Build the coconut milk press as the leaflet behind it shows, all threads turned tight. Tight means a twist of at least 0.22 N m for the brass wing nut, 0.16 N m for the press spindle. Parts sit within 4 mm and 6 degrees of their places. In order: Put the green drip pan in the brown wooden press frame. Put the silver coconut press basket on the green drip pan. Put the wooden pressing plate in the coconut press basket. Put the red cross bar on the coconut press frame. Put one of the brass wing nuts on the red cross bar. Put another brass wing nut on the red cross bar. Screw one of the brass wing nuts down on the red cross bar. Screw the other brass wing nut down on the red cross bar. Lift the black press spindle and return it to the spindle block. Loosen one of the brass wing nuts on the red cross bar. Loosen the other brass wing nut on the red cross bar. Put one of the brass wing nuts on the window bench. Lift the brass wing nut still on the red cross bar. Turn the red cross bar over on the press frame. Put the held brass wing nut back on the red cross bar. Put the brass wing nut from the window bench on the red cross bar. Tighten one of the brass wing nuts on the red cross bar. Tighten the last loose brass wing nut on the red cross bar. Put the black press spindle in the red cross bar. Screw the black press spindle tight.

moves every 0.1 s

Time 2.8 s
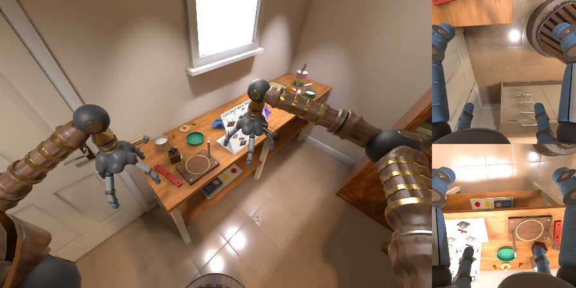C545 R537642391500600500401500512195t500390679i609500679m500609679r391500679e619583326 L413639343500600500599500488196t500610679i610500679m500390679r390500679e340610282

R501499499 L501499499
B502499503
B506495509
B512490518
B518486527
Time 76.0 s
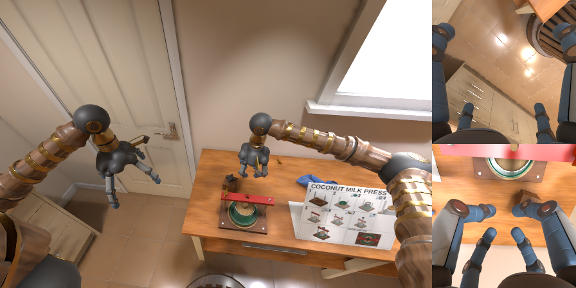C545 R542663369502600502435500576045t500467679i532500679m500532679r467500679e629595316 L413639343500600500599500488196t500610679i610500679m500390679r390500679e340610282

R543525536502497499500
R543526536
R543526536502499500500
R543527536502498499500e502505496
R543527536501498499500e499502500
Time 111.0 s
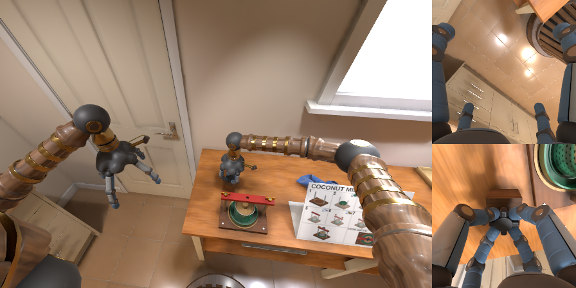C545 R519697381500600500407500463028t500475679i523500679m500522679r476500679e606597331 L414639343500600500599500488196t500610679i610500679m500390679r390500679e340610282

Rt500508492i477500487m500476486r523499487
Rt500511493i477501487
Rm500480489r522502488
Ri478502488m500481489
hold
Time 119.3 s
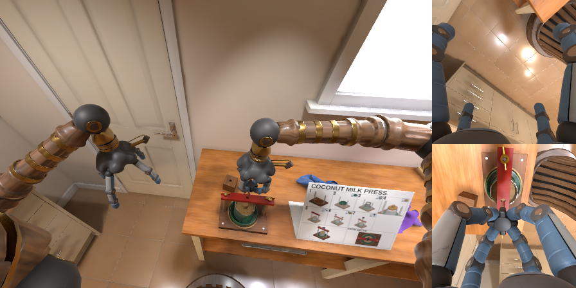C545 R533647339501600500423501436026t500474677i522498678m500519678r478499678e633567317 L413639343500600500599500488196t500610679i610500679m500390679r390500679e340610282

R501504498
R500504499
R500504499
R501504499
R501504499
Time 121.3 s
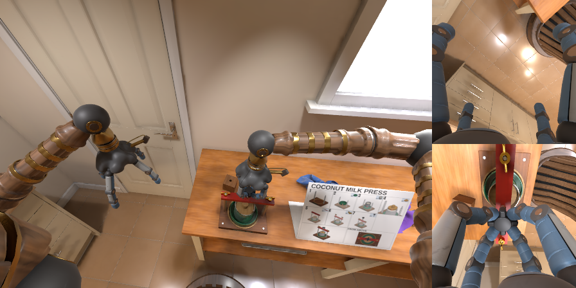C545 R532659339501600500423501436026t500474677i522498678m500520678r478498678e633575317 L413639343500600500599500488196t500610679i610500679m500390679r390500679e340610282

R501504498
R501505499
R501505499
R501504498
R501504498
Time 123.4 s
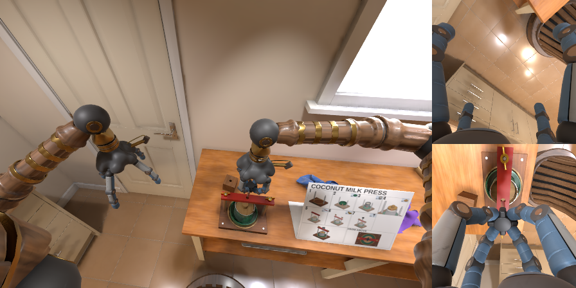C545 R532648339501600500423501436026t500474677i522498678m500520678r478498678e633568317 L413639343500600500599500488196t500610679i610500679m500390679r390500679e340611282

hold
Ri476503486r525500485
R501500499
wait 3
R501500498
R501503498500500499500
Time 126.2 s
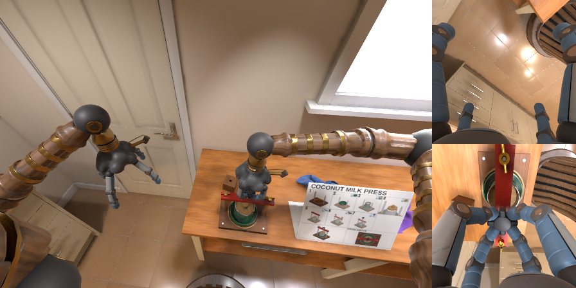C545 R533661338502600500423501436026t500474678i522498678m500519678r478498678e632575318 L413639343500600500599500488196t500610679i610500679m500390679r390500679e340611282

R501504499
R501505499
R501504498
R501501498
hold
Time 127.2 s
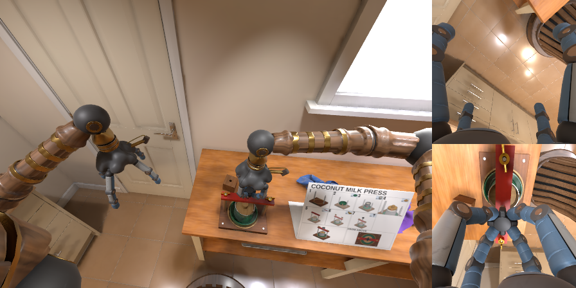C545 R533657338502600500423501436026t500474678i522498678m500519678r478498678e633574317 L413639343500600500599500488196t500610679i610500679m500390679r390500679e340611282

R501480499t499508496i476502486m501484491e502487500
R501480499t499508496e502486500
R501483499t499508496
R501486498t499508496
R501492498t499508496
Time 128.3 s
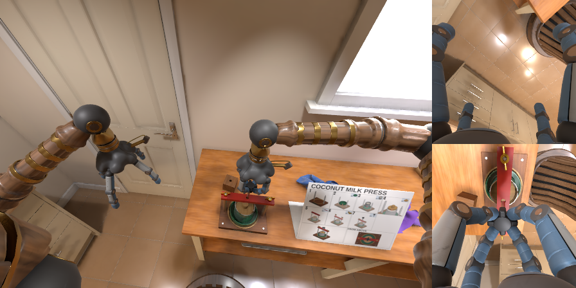C545 R532649339501600500423501436026t500474678i522498678m500519678r478498678e633569317 L413639343500600500599500488196t500610679i610500679m500390679r390500679e340610282

R501505499
R501504499
R501504499
R501505498
R501505498
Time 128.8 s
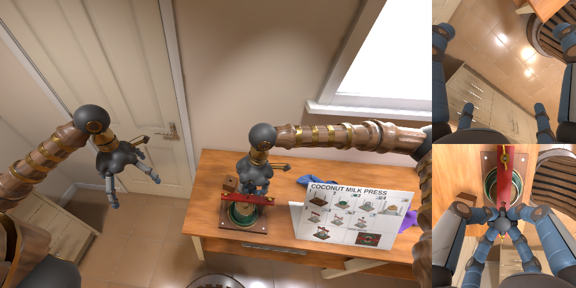C545 R532652339501600500423501436026t500474678i522498678m500519678r478498678e633571317 L413639343500600500599500488196t500610679i610500679m500390679r390500679e340610282

R501505499
R501505499
R501505499
R501504498
R501504498
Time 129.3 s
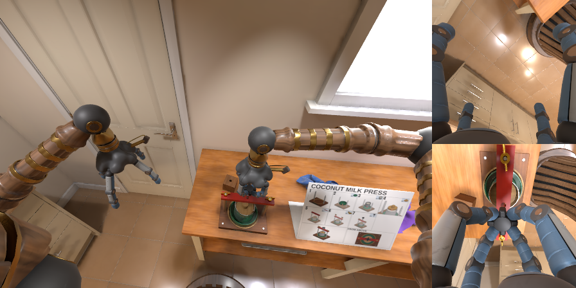C545 R532655339501600500423501436026t500474678i522498678m500519678r478498678e633573317 L413639343500600500599500488196t500610679i610500679m500390679r390500679e340610282

R501505499
R501505499
R501505499
R501505499
R501504498
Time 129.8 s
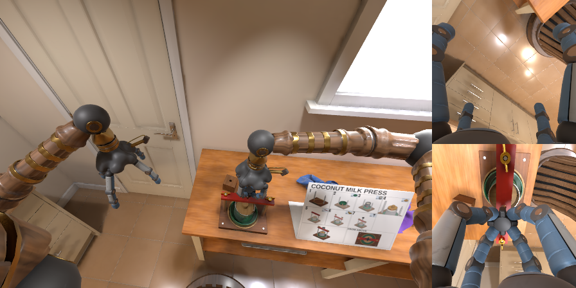C545 R532659339501600500423501436026t500474678i522498678m500519678r478498678e633575317 L413639343500600500599500488196t500610679i610500679m500390679r390500679e340610282

R501504498
R501505499e501501500
R501505499e501501500
R501505499e501503500
R501505498e501502500
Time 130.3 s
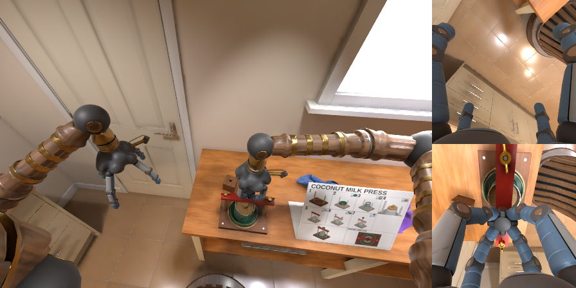C545 R533662339501600500423501436026t500474678i522498678m500519678r478498678e633576317 L413639343500600500599500488196t500610679i610500679m500390679r390500679e340610282

R500504498e501504500
R500504499e499503501
R501505499
R501505499
R501505498
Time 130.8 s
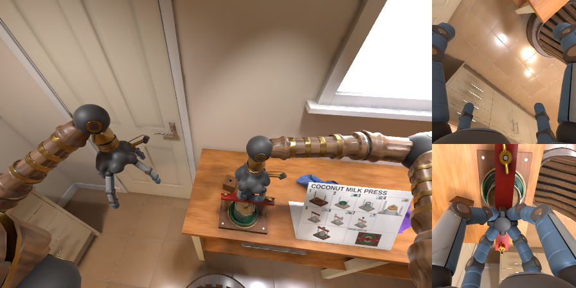C545 R532665339501600500423501436026t500474678i522498678m500519678r478498678e632578317 L413639343500600500599500488196t500610679i610500679m500390679r390500679e340610282

hold
hold
hold
hold
R501490499
R501480499
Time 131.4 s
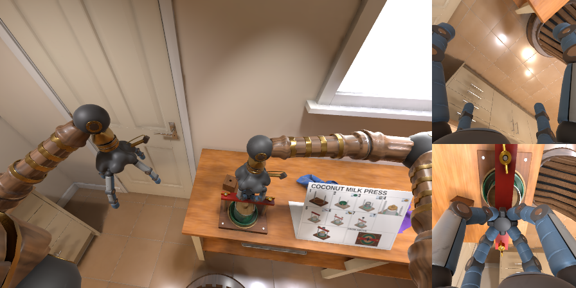C545 R532664339501600500423501436026t500474678i522498678m500519678r478498678e632577317 L413639343500600500599500488196t500610679i610500679m500390679r390500679e340610282

R501472499
R501468499
R501468501
R499471505500501500500e498481503
R494477519500503500500
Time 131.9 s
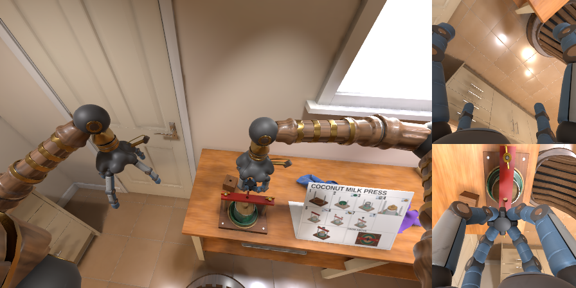C545 R532646342501600500422501437026t500474678i522498678m500519678r478498678e633568318 L413639343500600500599500488196t500610679i610500679m500390679r390500679e340611282

R488484535500505500500t499508496i476501485r526501484
R484494547500506500500t499508496m500485492
R482505553500506500500e470504522
R483521551501507500500e471510520
R485535544502507500500e473520517
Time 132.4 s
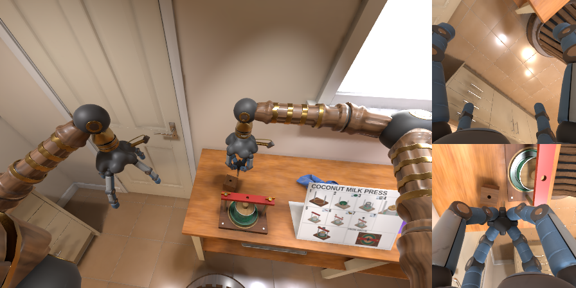C545 R523650368501600499415501447026t500474677i522498678m500519678r478498678e620568327 L413638343500600500599500488196t500610679i610500679m500390679r390500679e341610282

R488546535502507500500e476529513
R492551527502508500500e478530510
R494550519502510501500e482531506
R496544512502510501500e487527503
R499532505502507500500
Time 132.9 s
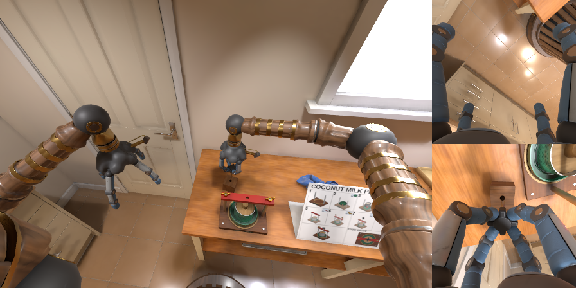C545 R519676381501600500408501462026t500474677i522498678m500519678r478498678e609583332 L414639343500600500599500488196t500610679i610500679m500390679r390500679e340610282

R500521500501503500500
R501510498501501500500
hold
hold
R501499499
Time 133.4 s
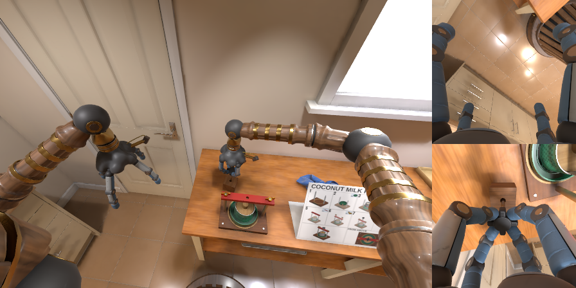C545 R518680381501600500407501463026t500474677i522498678m500519678r478498678e608587332 L414639343500600500599500488196t500610679i610500679m500390679r390500679e340610282

hold
hold
R501502499
R502506499500500501500
R502507498
R502507498
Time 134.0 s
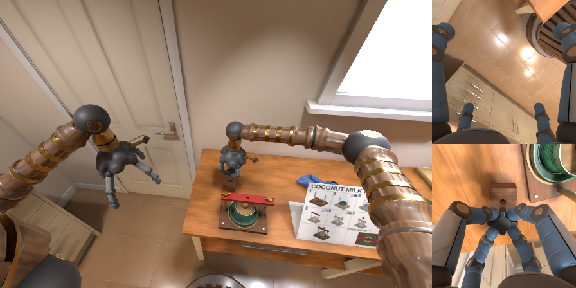C545 R519683381500600500407500463026t500474677i522498678m500519678r478498678e608589332 L414639343500600500599500488196t500610679i610500679m500390679r390500679e340610282

R501509499
R500512499
R500517499
R501521499e494511500
R501521499e494510500
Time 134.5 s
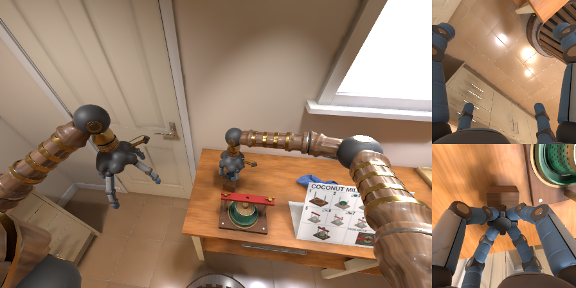C545 R519692381501600500407501463026t500474677i522498678m500519678r478498678e606594332 L414639343500600500599500488196t500610679i610500679m500390679r390500679e340611282

R501517498e495509500
R501512498
R501507499
R501503499
hold
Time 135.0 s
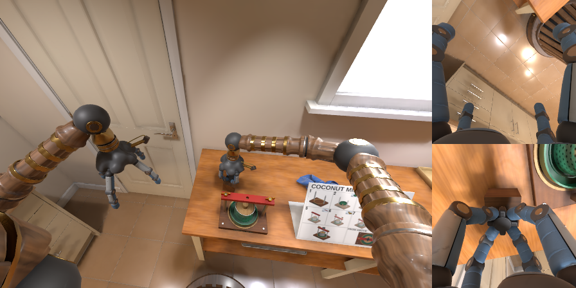C545 R519698381501600500407501463026t500474677i522498678m500519678r478498678e605597331 L414639343500600500599500488196t500610679i610500679m500390679r390500679e340610282

hold
Rt500504498i487501493m500492496r514500493
R501497499t500500499i499500500m500499500r501500500
R501489499t500499500i501500500m500501500r499500500
R501479498500501500500t500499500i501500500m500502500r499500500
R501468497500504500500t500498500i502500499m500502499r498500499
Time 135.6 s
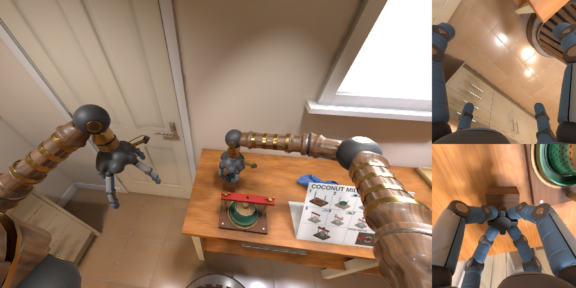C545 R519691381501600500406501465030t500472678i525498679m500521679r475498679e606595331 L414639343500600500599500488196t500610679i610500679m500390679r390500679e340610282

R500460494500508500500t500497500i502500499m500502499r498500499e506480502
R499451485500513500500t500495500i507501500m500509500r493501500e509476501
R497445476499517500500t500497501m500510501e511477499
R496447466499517500500t500499501i506502501r494502501e511478498
R495455456499517500500e511482497
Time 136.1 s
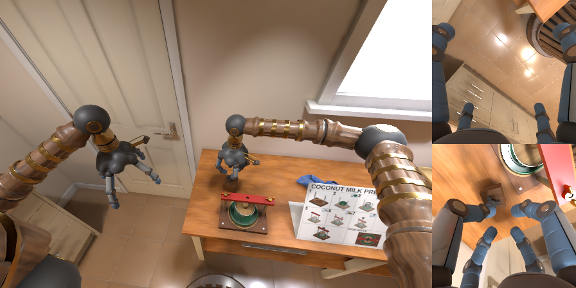C545 R517664369500600501400500492044t500468679i531499679m500531679r469499679e613582331 L413639343500600500599500488196t500610679i610500679m500390679r390500679e340611282

R493470446499516500500e508490497
R492484440499516500500e507497497
R492496442499515500500
R493505450499512500500
R495509465498509501500
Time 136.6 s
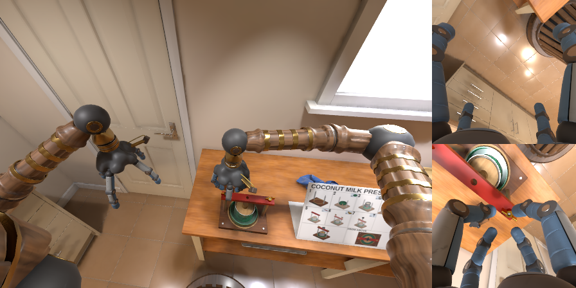C545 R512659341500600501402500519044t500468679i532500679m500532679r468500679e616581329 L414639343500600500599500488196t500610679i610500679m500390679r390500679e341611282

R498509480498506501500
R500505491
R501501496
hold
hold
hold
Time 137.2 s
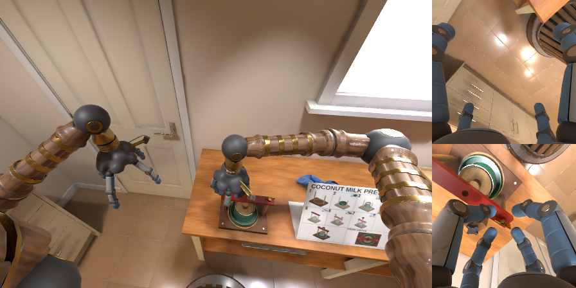C545 R512661337500600500403500522044t500468679i532500679m500532679r468500679e616585329 L413639343500600500599500488196t500610679i610500679m500390679r390500679e340611282

Rt500510500i500501502m500500502r500501502
Rt500529498i497503504m499498504r503502504
Rt500546490i498504508m499499508r502503508
Rt500547484i505504509m499506510r494503509
Rt500533484i500503506m499500506r500502506
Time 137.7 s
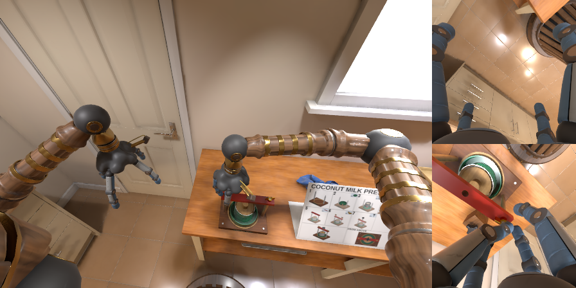C545 R512661337500600500403500522000t500517669i536504689m499537689r464503689e616585329 L414639343500600500599500488196t500610679i610500679m500390679r390500679e340611282

Ri500502502m500501502r499501503
Rt500508494i493501499m500493499r507500499
Rt500499500i492499495m500492495r508499494
Rt500493505i492497481m500490482r509498480
Rt500482513i499495459m501495459r501497459
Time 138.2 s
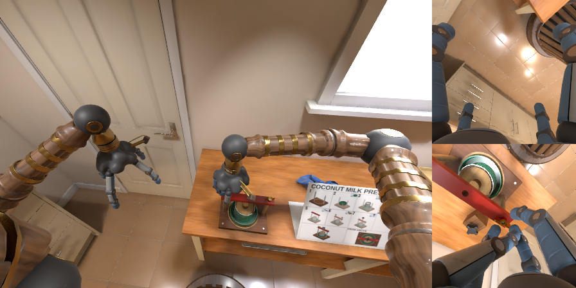C545 R512661337500600500403500522000t500526662i522503678m499529682r478502678e616585329 L414639343500600500599500488196t500610679i610500679m500390679r390500679e340611282

Rt500477515i505496451m501501449r492497454
Rt500479514i512498465m501501459r489498463
Rt500482511i511499482m501496469r490499482
Rt500492505m500505494
Ri504500496m500503496r497500497
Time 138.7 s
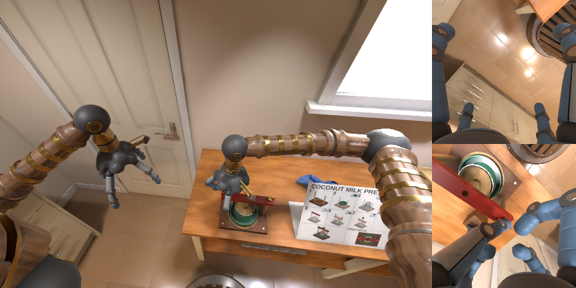C545 R512661337500600500403500522011t500503678i533500634m500533635r467500634e616585329 L414639343500600500599500488196t500610679i610500679m500390679r390500679e340611282

R501500499500499500500m500501497
R502504500501495500500i501500499
R503508501501491499500t500498501e500498501
R503512500500492499500e499501501
R501514499500496500500t500500499e498506500
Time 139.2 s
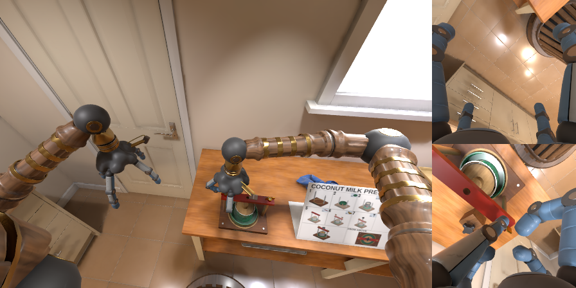C545 R512666338501600500401501512015t500499680i534500632m500534632r466500632e615584329 L414639343500600500599500488196t500610679i610500679m500390679r390500679e340610282

R501513499t500501499
R502510500
R504505503
R507501506
R505499507
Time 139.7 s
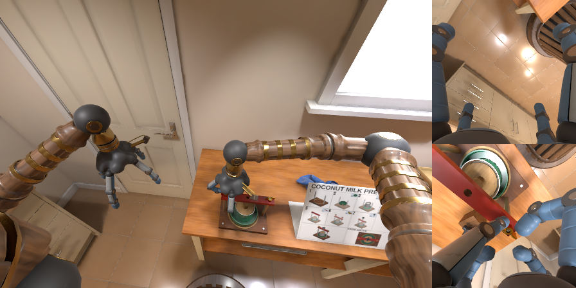C545 R514669340500600500401500511014t500500679i534500632m500534632r466500632e616587328 L414639343500600500599500488196t500610679i610500679m500390679r390500679e340610282

R502499506
R501499507500499500500
R501499509501497500500
R501499511501493500500
R501499511501489500500
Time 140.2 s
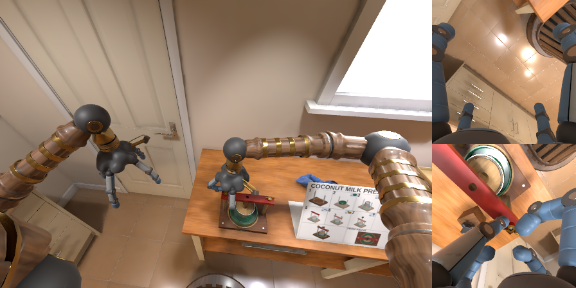C545 R514669343501600499400501503015t500500679i534500632m500534632r466500632e616586329 L414639344500600500599500488196t500610679i610500679m500390679r390500679e341611283

R501499509501484500500
R500499505501482500500e498491503
R500499501501489501500e498492502
hold
R500499498500499500500t500501499
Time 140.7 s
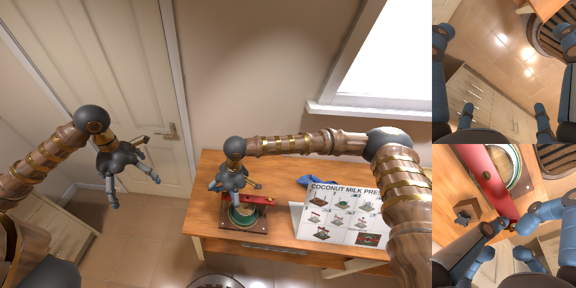C545 R514669345500600500401500484015t500499679i534500632m500534632r466500632e616583329 L413639343500600500599500488196t500610679i610500679m500390679r390500679e340611282

hold
hold
R496499506500501500500
R490499511
R482499507500501500500t500502499
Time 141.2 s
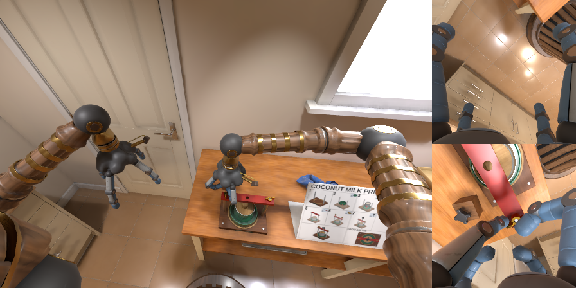C545 R511669348501600500401501484015t500499679i534500632m500534632r466500632e612583331 L413639343500600500599500488196t500610679i610500679m500390679r390500679e340611282

R477499498501502500500
R480499486501502501500
R488499476t500503498
R502499474500501500500t500504498
R514499477500502500500
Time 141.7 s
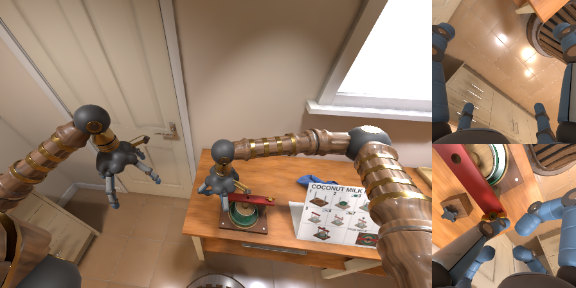C545 R505669339501600500401501487011t500503676i534500632m500534632r466500632e607586333 L414639343500600500599500488196t500610679i610500679m500390679r390500679e341611282

R523500487t500501500e521498490
R527500499500502500500t500497502e523495489
R523500512t500495503e517496491
R514500521499501500500t500494504e507496496
R500500524499502500500t500494504e495499503
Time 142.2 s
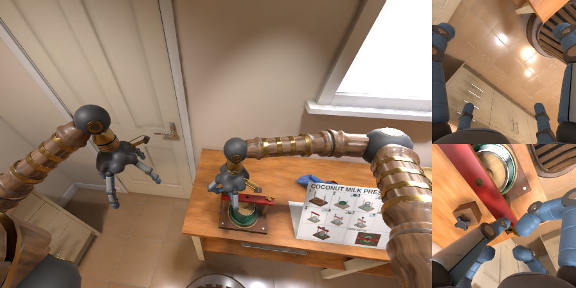C545 R514669344500600500401500490013t500501679i534500632m500534632r466500632e616584329 L413639343500600500599500488196t500610679i610500679m500390679r390500679e340610283

R487500521t500495502
R478499510501501500500t500498501
R475498498501502500500t500499500
R481498485t500501499
R490499476501501500500t500502499
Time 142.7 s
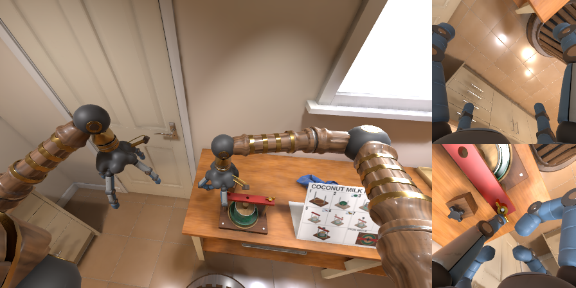C545 R504669344501600500400501493019t500495681i534500632m500534632r466500632e607585333 L414639343500600500599500488196t500610679i610500679m500390679r390500679e341610282

R504499473t500505497e505500498
R516500476500502501500t500504498e514498493
R524500487t500502499e522498489
R528500500499502500500e522498488
R523500513t500497502e516498491
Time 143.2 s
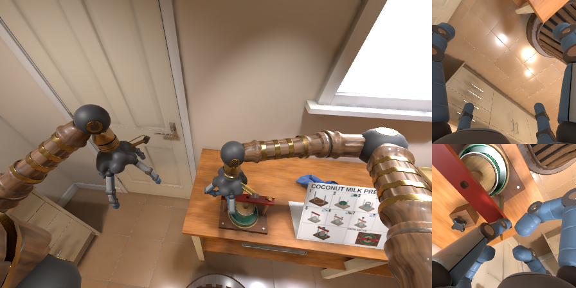C545 R512669339500600500400500496010t500504677i534500632m500534632r466500632e614584330 L414639343500600500599500488196t500610679i610500679m500390679r390500679e341611283

R513500522500502500500t500495502
R498500524t500495502
R486500520500501500500
R478499509500502500500
R476498496t500500501
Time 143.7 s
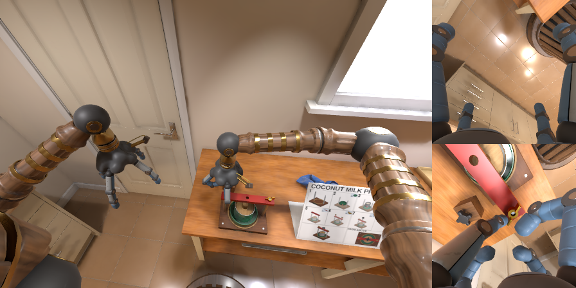C545 R507669348500600499400500499018t500496680i534500632m500534632r466500632e610585331 L413639343500600500599500488196t500610679i610500679m500390679r390500679e340611282

R482499483501501500500
R492499475501501500500t500503499e491500504
R505499473500502500500t500505497
R517499477
R525500489500502501500
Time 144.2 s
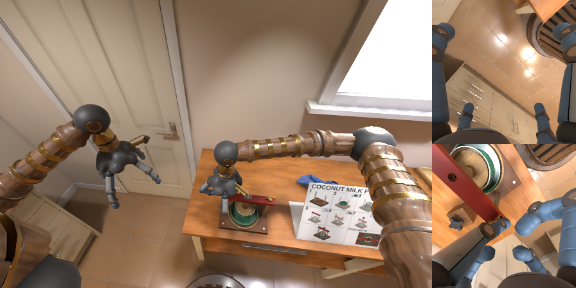C545 R508668337500600500400500501011t500504677i534500632m500534632r466500632e610585332 L414639343500600500599500488196t500610679i610500679m500390679r390500679e341610282

R527500502
R521500514499501500500t500495503
R511500523500502499500t500495503e503495499
R496500524500502499500t500496502e491497506
R484499519500501500500e483499510
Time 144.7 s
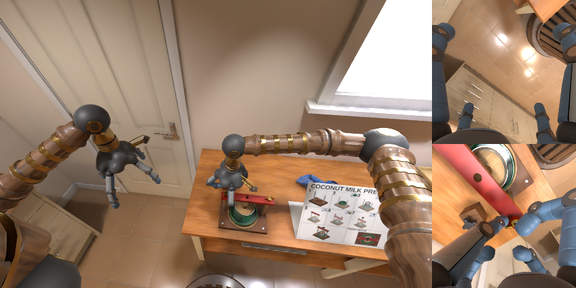C545 R512669347500600500400500504017t500497680i534500632m500534632r466500632e614585329 L413639343500600500599500488196t500610679i610500679m500390679r390500679e340611282

R477499507500502500500
R477499494501502500500t500502499
R483499482t500503498
R492499474501501501500t500504498
R506499473500502501500t500504498
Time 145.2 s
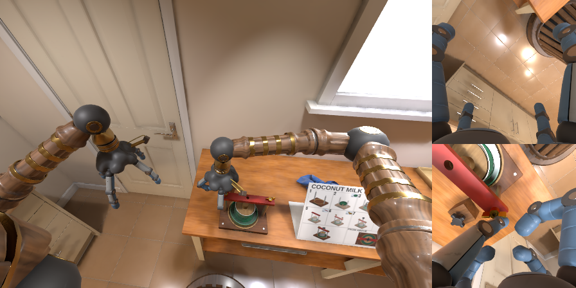C545 R504668341500600501400500507014t500501678i534500632m500534632r466500632e607586333 L414639343500600500599500488196t500610679i610500679m500390679r390500679e341611282

R518499477t500502499e516499492
R523500488500501500500
R521500499500501500500t500497502
R516500505499501500500
R511500507t500496503
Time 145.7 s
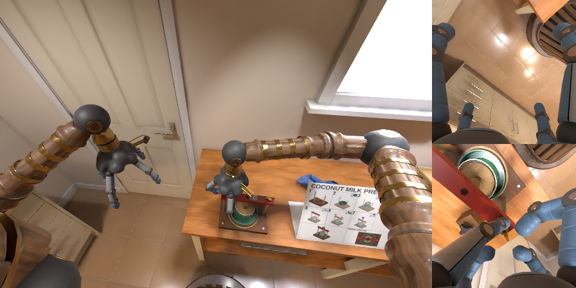C545 R513668339500600500400500509013t500501678i534500632m500534632r466500632e615585329 L414639343500600500599500488196t500610679i610500679m500390679r390500679e340611283

R505500504500501500500t500497502
Rt500497501
R501499499t500497501
Rt500498501
Rt500499500
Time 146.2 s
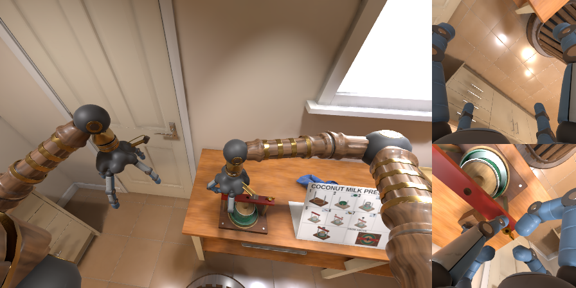C545 R513668339500600500401500510016t500498680i534500632m500534632r466500632e616585328 L414639343500600500599500488196t500610679i610500679m500390679r390500679e341611282

hold
Rt500501500
R501499499
R501498498t500501500
R501493497
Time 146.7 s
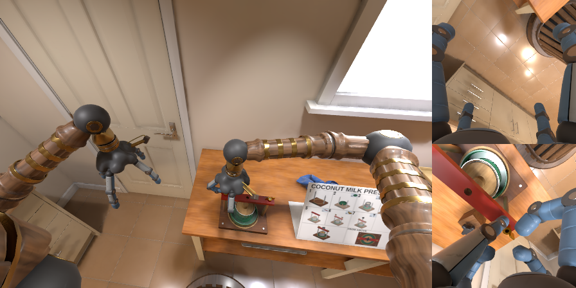C545 R514668339500600500401500510015t500499679i534500632m500534632r466500632e616585328 L414639343500600500599500488196t500610679i610500679m500390679r390500679e340610282

R500484498t500502498
R507474497t500500499
R518466495500501500500e515478493
R534469494500502500500e531477482
R551480491500502500500e544486468
